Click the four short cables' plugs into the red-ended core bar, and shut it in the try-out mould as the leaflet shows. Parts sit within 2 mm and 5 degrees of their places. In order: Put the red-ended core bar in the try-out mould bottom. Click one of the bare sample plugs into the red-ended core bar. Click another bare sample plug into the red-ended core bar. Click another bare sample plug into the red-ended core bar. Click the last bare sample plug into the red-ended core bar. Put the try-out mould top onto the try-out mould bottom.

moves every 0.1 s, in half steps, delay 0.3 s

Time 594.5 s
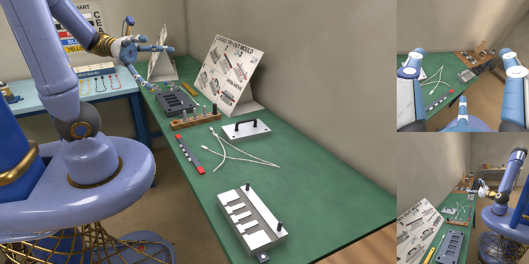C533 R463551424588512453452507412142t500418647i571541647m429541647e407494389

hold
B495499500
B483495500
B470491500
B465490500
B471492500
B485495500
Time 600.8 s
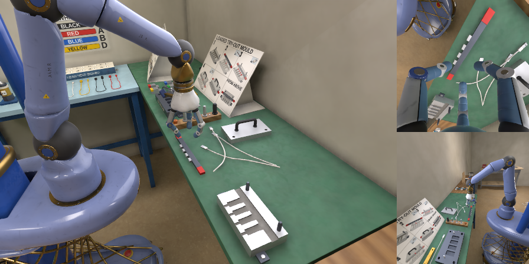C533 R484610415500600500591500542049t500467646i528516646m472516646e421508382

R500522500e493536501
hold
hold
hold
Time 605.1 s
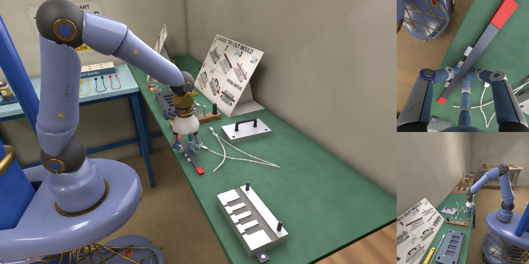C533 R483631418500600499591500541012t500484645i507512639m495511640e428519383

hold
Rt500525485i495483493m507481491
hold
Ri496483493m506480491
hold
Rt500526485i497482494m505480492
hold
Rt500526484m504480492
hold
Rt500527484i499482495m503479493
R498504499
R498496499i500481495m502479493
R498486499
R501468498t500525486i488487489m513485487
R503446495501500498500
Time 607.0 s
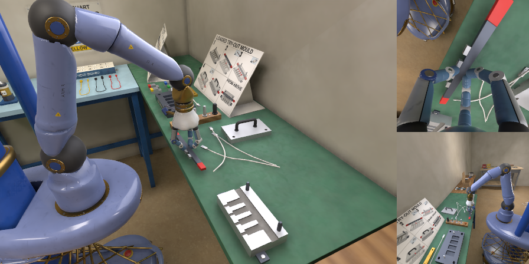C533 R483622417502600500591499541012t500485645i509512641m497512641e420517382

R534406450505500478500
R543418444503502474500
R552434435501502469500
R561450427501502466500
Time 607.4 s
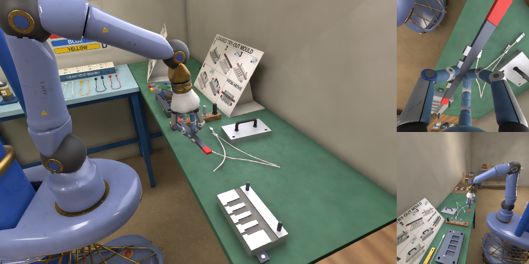C533 R488604411512599504591488541012t500485645i508512641m496512641e409515381

R565468420497502469500
R565484415495502476500
R564502410492502489500
R560516405493504501500
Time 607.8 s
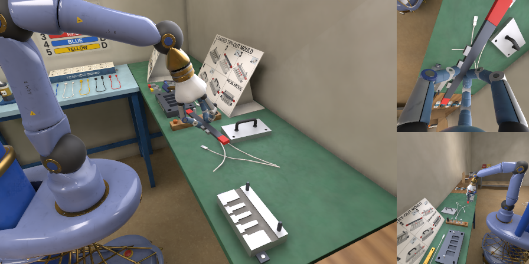C533 R502588395536593506585465539012t500485645i508512641m496512641e400515380

R556532407493504512500
R553544413495502522500
R550558422498500533500
R546566434500500537500
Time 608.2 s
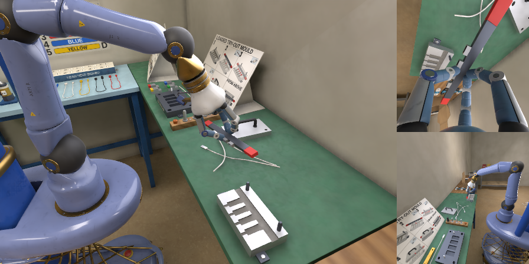C533 R514589378542591502583461539012t500485645i508512641m497512641e408515378

R538568448502502533500t500521488i485486487m512481486
R529568461503502527500
R517556477502500517500
R509544489501500510500
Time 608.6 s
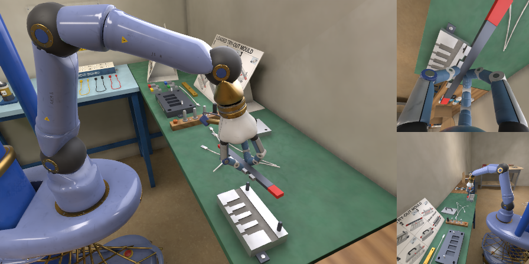C533 R524601361520598500590482540012t500485645i508512641m497512641e433521371

R503528495
R501518498
Re499500493
R499500502
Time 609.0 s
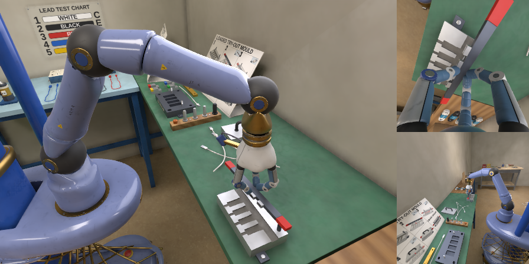C533 R528614355504600502592495539012t500485645i508512641m496512641e449530366

hold
hold
hold
hold
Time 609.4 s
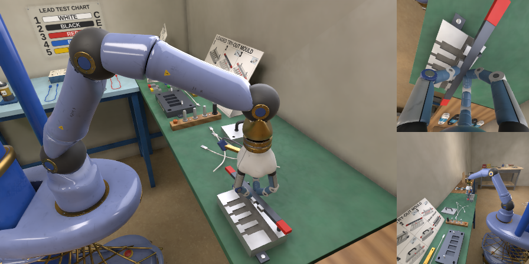C533 R528616355504600502592495539012t500485645i508512641m496512641e449530365

R499500493500502500500
R500502484503504499500
R500506475504506500500
R499508472504508500500
R499512477504508500500
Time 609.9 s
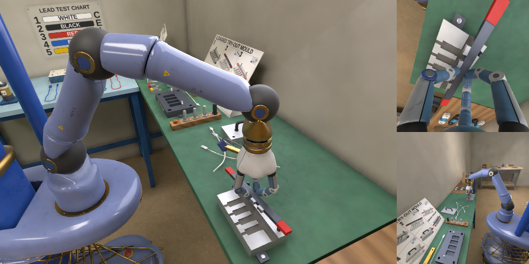C533 R528617354505600502592495538012t500485645i508512641m496512641e449530365

R498516483
R499516493503502499500
R498510499
R500504500
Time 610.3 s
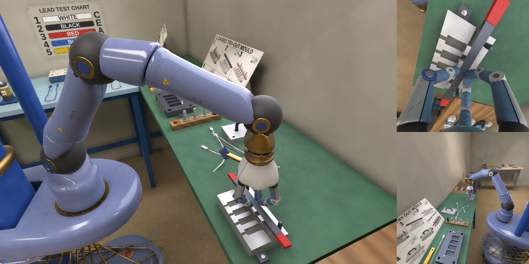C533 R528620349505600505594494533012t500485645i508512641m496512641e450532362

R500500500
hold
Rt501521489i485486486m512480485
hold
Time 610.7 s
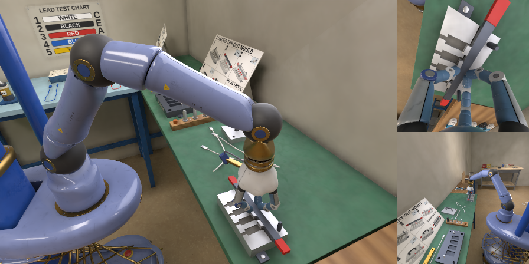C533 R528622348505600506594493532012t500485645i508512641m496512641e450532361

hold
R500500500
Ri486487487
R500502500
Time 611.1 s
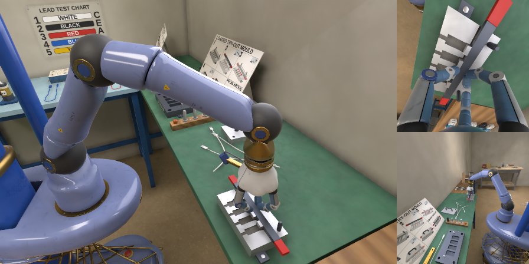C533 R528622348505600506594493532012t500484645i507512640m496512641e450532361

R500504500499500502500
hold
R502500501
R502502501501500498500
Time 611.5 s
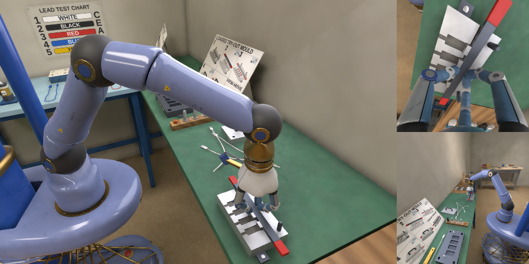C533 R528623348504600506594494532012t500484646i507511640m496512641e451533361

hold
R500504500501500498500
R500504500501500498500
hold
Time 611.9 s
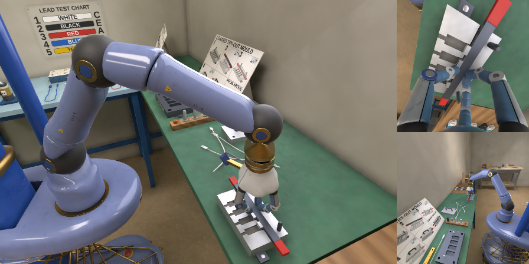C533 R529623348505600506594493532012t500484646i507511640m496511641e451533361

hold
R500502500
R500498500
R500494500
R499490502
Rt501523487i487487489
hold
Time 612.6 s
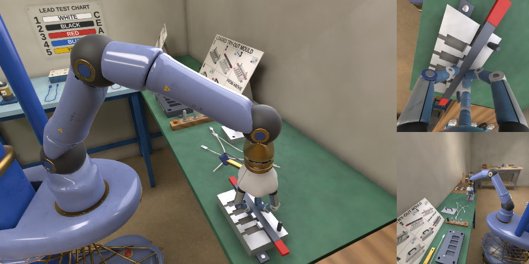C533 R529623348505600506594493532012t500484646i507511640m496511641e450532361

hold
R501498498499498502500
R501500498497496505500
R502502501493496508500
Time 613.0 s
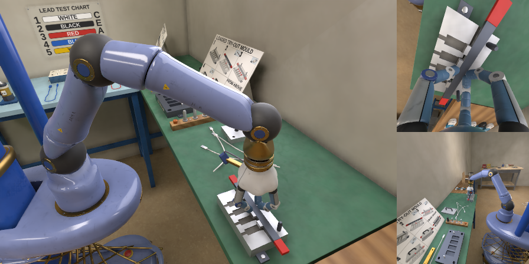C533 R529622349506600506594493532012t500484646i507511640m496511641e450532362

R502504501493498508500
R502502501
hold
R499500502
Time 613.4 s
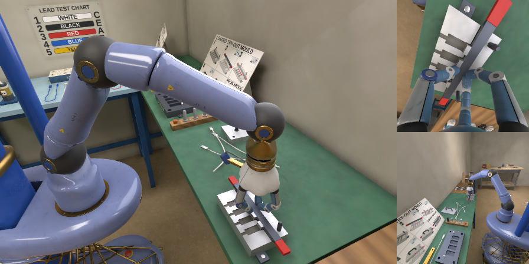C533 R529622348502600504594497535012t500484646i507511640m496511641e452533362

R500502500
R500502500501498498500
hold
R500502500501500498500
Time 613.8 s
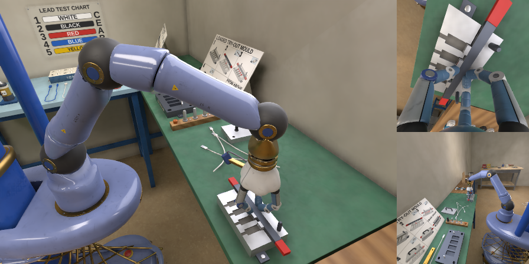C533 R529623349500600503594499535012t500484646i507511640m496511641e453534362

hold
hold
R500498500500500500500m512480485
hold
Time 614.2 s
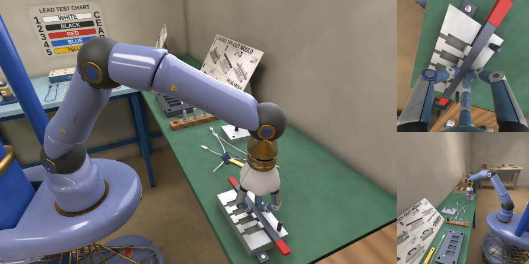C533 R529623349501600503594498535012t500484646i507512640m496512641e453534362

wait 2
R500500500t500514493i492492494m509490492
R500502500t500502499i499499499m501498499
R500504500t500499500i501500500m499500500
Rt500498500i502500500m498500500
Rt500497500i501501500m498501500
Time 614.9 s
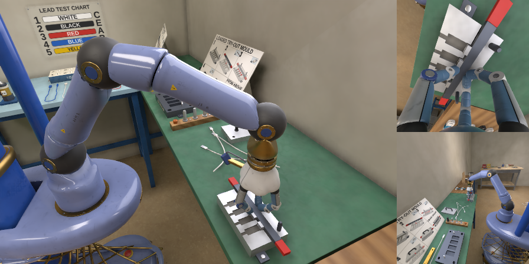C533 R529623348501600503594498535013t500484645i507512641m496512641e453534362

Rt500496501i502502500m498502500
Rt500489501i508503502m491503502
Rt500486502i511502504m488502504
Rt500486502i511501504m487501504
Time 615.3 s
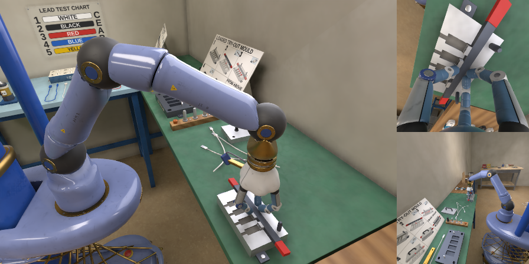C533 R529623349501600503594498535015t500483645i510512641m493512641e453534362

Rt500488502i507500503m490500503
Rt500490502i505500502
R498502499t500492502m496500501
R498500499i502500501
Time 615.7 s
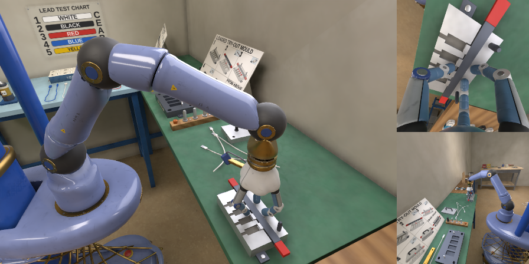C533 R529623349501600503594498535036t500472645i521514645m480514645e453534362

R498492499t500496502
R500482500t500498502
R500468500t500504500
R500460500t500506499
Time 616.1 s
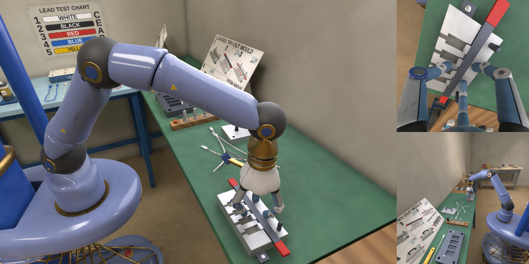C533 R529622348501600503594498535044t500465647i524514646m477514646e452534362

R500458500t500506499
R500466500
R500482500
hold
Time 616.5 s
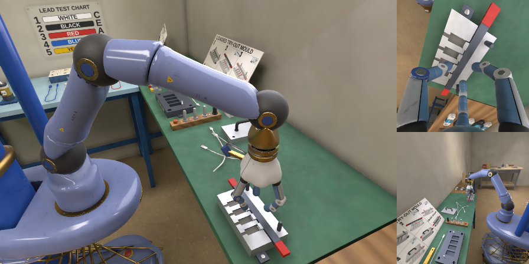C533 R529615348502600503594498535041t500469647i524514646m476514646e451533363

hold
R497494514499500493500t500502500i499499501m500500501
R492484530498500483500t500506500i496498501m503498501
R485468551497502469500i496498500
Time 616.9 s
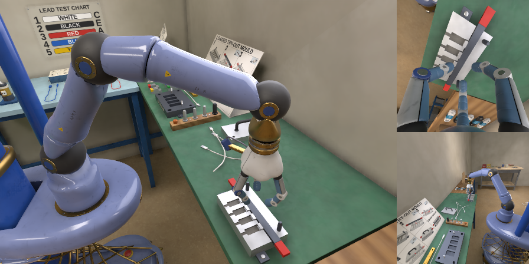C533 R529612348501600503594498535039t500472647i524514646m476514646e450532363

R480458573496502457500t500501499i498499499m501499499
R474452596498502453500t500506497i491495496m509495496
R472452613502500455500t500501500i498499500m502499500
R471460619508500461500t500505499i494496498m506496498
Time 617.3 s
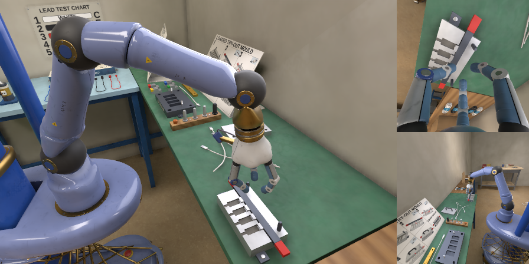C533 R527606359523597501591478535032t500477647i521512647m479512647e435522370

R471470623514498471500t500510496i489493494m512493494
R472480624515498481500t500498501i502501501m498501501
R474488625516498488500t500495502m495503503
R475496628514496499500
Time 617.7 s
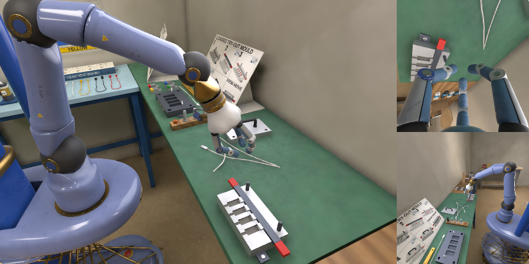C533 R521597385550586505581451532017t500483645i513508644m486508644e413516378

R475504628513496510500
R478514627513496518500
R478522627509498525500
R480528624501498535500
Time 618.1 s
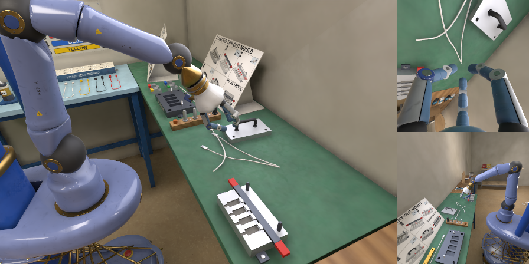C533 R516596409553584513579446529026t500478646i518510646m482510647e409515380

R482534618494498540500
R486542609486500545500
R486548595482500545500
R489554574482500536500
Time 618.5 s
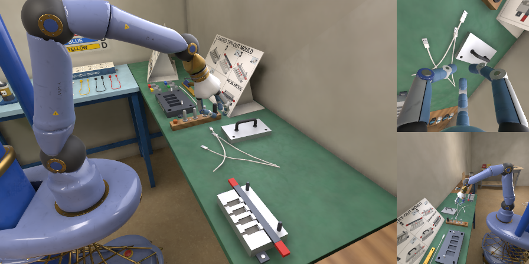C533 R510602439530594514590467529027t500478647i519511646m481511647e427519386

R492556551485500526500
R495548525492500514500
R499540511499500506500
R499528502
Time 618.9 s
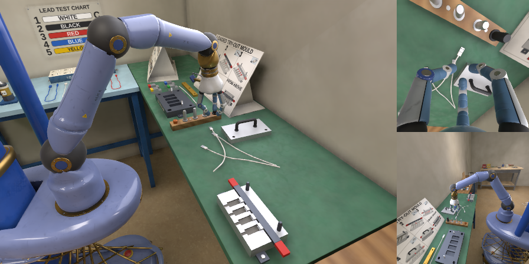C533 R507613455503600501595497531028t500478647i519511646m481511647e448532399

R500518500
hold
hold
hold
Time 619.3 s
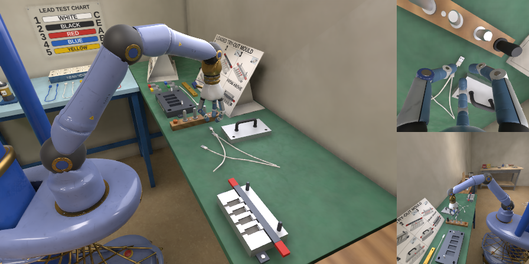C533 R506620456500600500595500531028t500478647i519511646m481511647e451535401

R499510497
R499522497500498500500
R498532495
R499536493498498499500
R500532496
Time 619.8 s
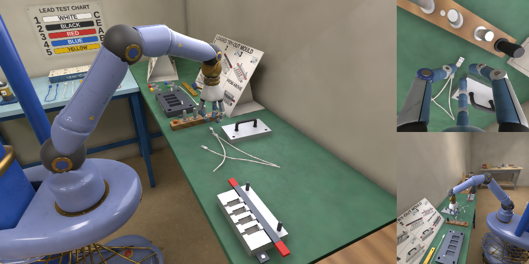C533 R506621456500600501595500531028t500478647i519511646m481511647e451535401

R501524498
R500518500
R500512500
hold
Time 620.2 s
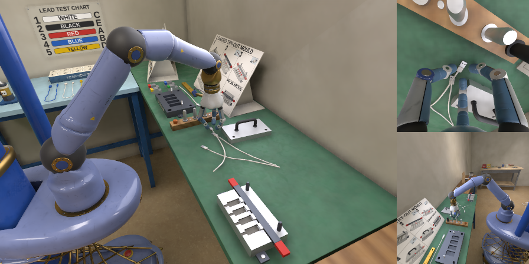C533 R506628455500600500595500532028t500478647i519511646m481511647e453536402

hold
Rt500504500i496498500m504497500
R500504500
Rm504497500
R499502502t500504500i496498500m505498500
Ri496498500m504498500
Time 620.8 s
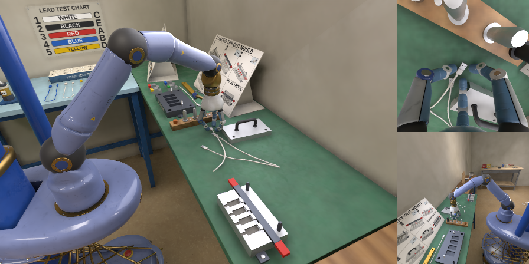C533 R506630455500600500595500532027t500478646i518511646m482511647e453537402

Rt500504500i496497500m505498500
R498502499t500499500i496497500m501500500
Ri496497500
Ri495496500
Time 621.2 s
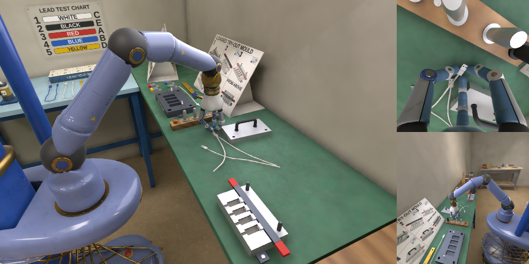C533 R506630455501600500595500532016t500483646i513508647m487507647e453537402

Ri495496500
R499502497i495496500
Ri495496499
Rt500504499i495496497m505497498
